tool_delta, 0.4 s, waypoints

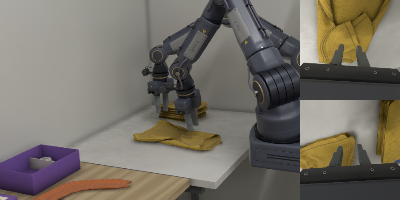R 22 510 1954, 0 100 0, 67 0 74, 34. L 128 516 1730, 17 97 18, 53 -24 81, 30. Base. Camera 1362, -1 23 97, 100 5 0

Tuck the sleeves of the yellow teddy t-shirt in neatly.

R500500500500500500500 L503506508510504481500
